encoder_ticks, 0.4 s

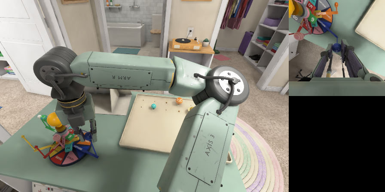R joints 43 110 -64 127 -60 96 76, 524 159 164, 3 2 -100, 25 -97 -1, 24. Torso joints 538. Base. Camera 242 -7 532, 79 -6 -61, -7 -100 0
2533,3303,1322,3489,1365,3140,2914,24,538,0,0,2048

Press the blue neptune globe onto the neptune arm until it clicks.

2527,3291,1313,3492,1354,3142,2918,15,538,0,0,2048
